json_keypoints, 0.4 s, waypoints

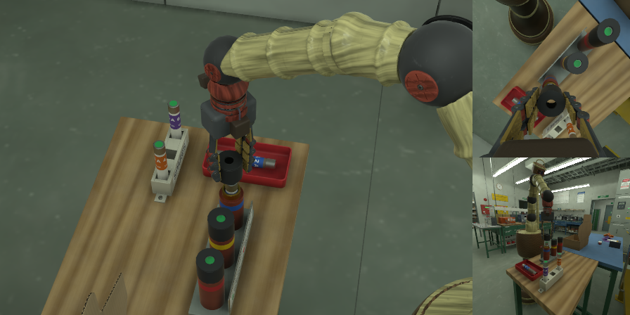R 525 -326 211, 0 1 -100, 78 63 1, 50. Base. Camera 411 629 1399, 7 -63 -77, -100 -9 -1
{"arm": {"points": [524.7, -327.0, 330.7, 497.7, -348.2, 210.5, 552.3, -304.3, 210.9]}, "base": [0.0, 0.0, 0.000]}

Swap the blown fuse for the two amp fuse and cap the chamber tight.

{"arm": {"points": [522.7, -327.0, 323.6, 500.6, -347.1, 203.6, 544.8, -306.4, 203.7]}}
